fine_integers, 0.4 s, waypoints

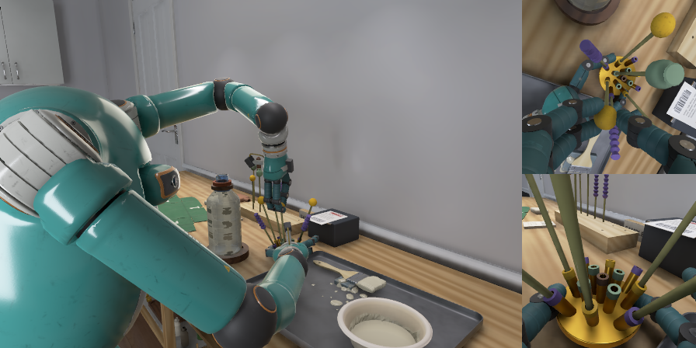R 478 217 34, 26 94 -21, 96 -23 13, 86, tips 0 -50 148, 12 76 146, -12 29 147. L 440 162 177, 15 27 -95, 62 72 30, 9, tips 0 13 144, 12 -13 146, -12 -14 146. Base. Camera 211 -711 447, 20 96 -21, 98 -21 -3
47817,21710,3361,-15183,-13345,-13603,8552,0,-5027,14814,1151,7577,14561,-1152,2894,14743,43990,16234,17675,10523,28694,4761,946,0,1327,14428,1151,-1289,14601,-1152,-1368,14554,0,0,0

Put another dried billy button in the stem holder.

47814,21640,3340,-15192,-13384,-13591,7022,0,-4599,14862,1151,7585,14554,-1152,1625,14348,44081,16641,16677,10524,28694,4833,0,0,-1183,12999,1152,767,13655,-1152,559,13717,-2,-3,0
